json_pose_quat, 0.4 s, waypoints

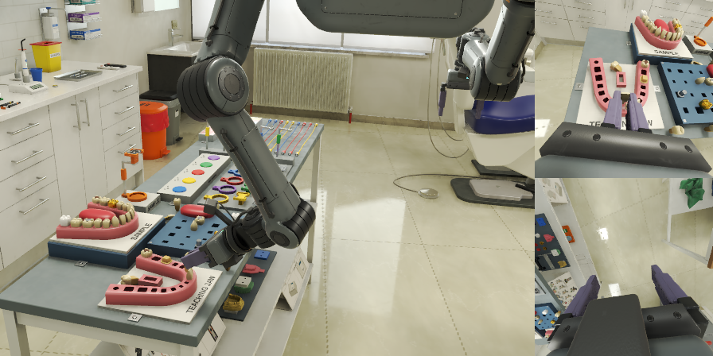R 605 -213 305, 0 0 -100, 0 -100 0, 94. L -79 364 95, 14 81 -57, 99 -17 0, 14. Base. Camera -1032 -28 690, 91 22 -37, 24 -97 3
{"right": {"position": [0.605, -0.213, 0.305], "rotation": [0.000, 1.000, 0.000, 0.000], "gripper": 0.094}, "left": {"position": [-0.079, 0.364, 0.095], "rotation": [0.297, -0.679, -0.571, -0.354], "gripper": 0.014}, "base": [0.000, 0.000, 0.000]}

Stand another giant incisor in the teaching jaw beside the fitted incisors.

{"left": {"position": [-0.079, 0.367, 0.072], "rotation": [0.264, -0.707, -0.555, -0.349], "gripper": 0.010}}
